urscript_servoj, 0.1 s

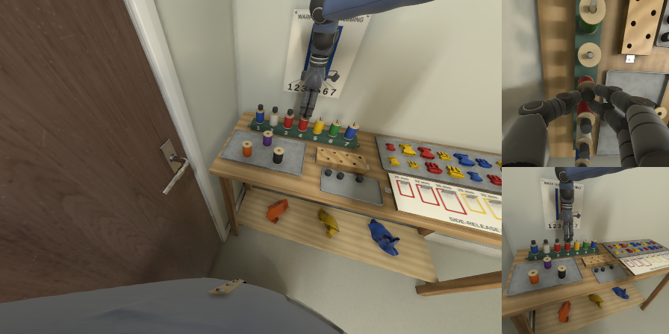R joints 121 12 -124 84 -68 35 -20, 848 -21 131, -5 -1 -100, -100 2 5, 15, tips 0 -18 176, 15 23 178, -15 16 177. Torso joints 590. Base. Camera 132 19 542, 63 18 -76, 28 -96 0
servoj([2.1047, 0.2091, -2.1580, 1.4646, -1.1947, 0.6073, -0.3474])
rq_move(231)
set_thumb([0.000, -0.018, 0.176])
set_index([0.015, 0.023, 0.178])
set_middle([-0.015, 0.016, 0.177])
set_torso([0.590])
set_base([0.000, 0.000, 0.0000])

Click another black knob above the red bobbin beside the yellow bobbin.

servoj([2.1133, 0.2091, -2.1561, 1.4618, -1.2016, 0.6160, -0.3529])
rq_move(202)
set_thumb([0.000, -0.028, 0.176])
set_index([0.015, 0.031, 0.178])
set_middle([-0.015, 0.028, 0.178])
